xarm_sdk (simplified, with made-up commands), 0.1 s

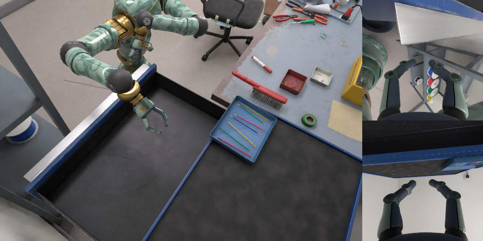R 519 -456 237, 82 -3 -57, 4 100 0, 18, tips 0 -15 97, 0 14 97. L 205 -214 110, 8 -59 -80, -8 -81 59, 18, tips 0 15 97, 0 -14 97. Camera 725 -750 848, -24 48 -84, 84 54 7
right.set_servo_cartesian([518.5, -455.7, 236.9, 179.6, 55.5, 177.7])
right.set_gripper_position(188)
right.move_thumb(0.0, -15.0, 96.8)
right.move_index(0.0, 14.4, 96.8)
left.set_servo_cartesian([205.1, -213.8, 109.9, 143.8, -6.1, -0.9])
left.set_gripper_position(182)
left.move_thumb(0.0, 14.5, 96.6)
left.move_index(0.0, -14.1, 96.6)

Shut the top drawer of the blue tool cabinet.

right.set_servo_cartesian([516.4, -456.8, 237.8, 179.7, 55.5, 177.7])
right.set_gripper_position(192)
right.move_thumb(0.0, -15.3, 96.4)
right.move_index(0.0, 14.5, 96.9)
left.set_servo_cartesian([207.3, -213.9, 102.2, 143.9, -5.6, -0.2])
left.set_gripper_position(178)
left.move_thumb(0.0, 14.6, 96.7)
left.move_index(0.0, -14.5, 96.5)
